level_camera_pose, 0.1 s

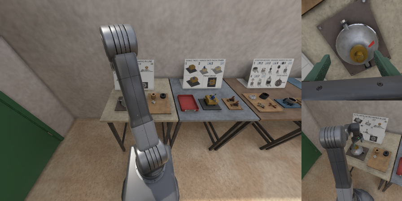R -169 530 658, 0 100 0, -40 0 -92, 86. Camera 1537, 0 71 71, 100 0 0
R458632415500600500460500408086

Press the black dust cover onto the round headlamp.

R467633417500600500476500403086
